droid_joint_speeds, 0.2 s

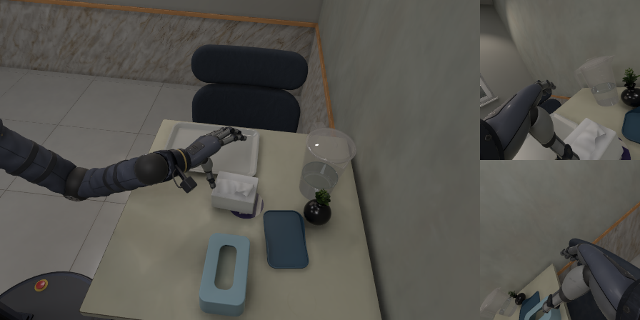R joints 15 17 -7 139 14 -71 92, 532 -148 276, 61 75 -26, 77 -64 0, 96, tips 15 -12 123, 21 106 124, 4 106 125, -13 107 122, -28 104 102. L joints 24 14 -8 106 -38 -76 59, 633 370 156, 54 32 -78, -43 -69 -58, 96, tips 15 29 113, 21 -122 114, 4 -123 115, -13 -123 111, -29 -120 90. Torso joints 610. Camera 695 -184 764, -4 68 -73, 99 11 4

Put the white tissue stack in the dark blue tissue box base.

[0.01, 0.00, 0.00, 0.00, 0.00, -0.01, 0.00, 0.00, 0.000, 0.000, 0.000, 0.000, 0.000, 0.000, 0.000, 0.000, 0.000, 0.000, 0.000, 0.000, 0.000, 0.000, 0.000, 0.53, -0.11, -0.11, -0.61, 0.19, -0.88, 1.04, 0.00, 0.000, 0.000, 0.000, 0.000, 0.000, 0.000, 0.000, 0.000, 0.000, 0.000, 0.000, 0.000, 0.000, 0.000, 0.000, -0.003]
